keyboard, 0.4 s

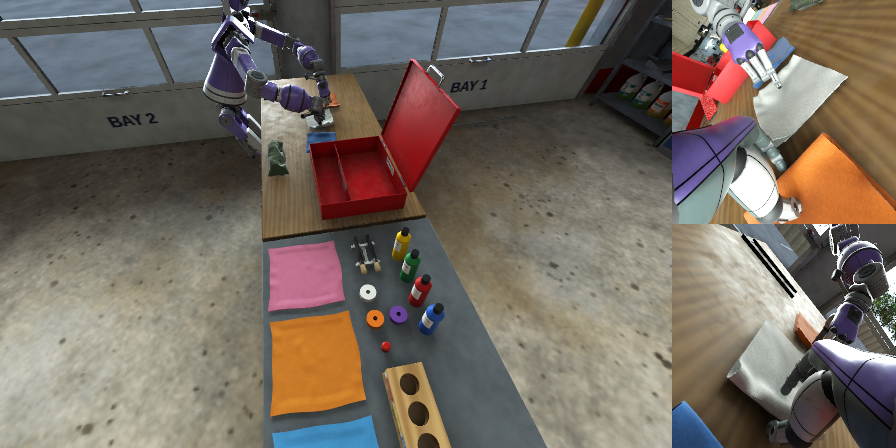R -97 857 1460, 23 96 14, -17 -10 98, 21, tips 15 22 124, 15 72 125, 6 43 74, -10 41 66. L -72 858 1683, 24 97 8, -18 -3 98, 21, tips 15 -22 124, 15 -72 126, 6 -43 74, -10 -40 66. Base. Camera 1734, -1 76 64, 100 2 0

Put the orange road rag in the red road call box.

R> d1 f1 x3 thumb 0 3 0 index 0 -4 0 L> d1 f2 x4 thumb 0 -3 0 index 0 4 -1
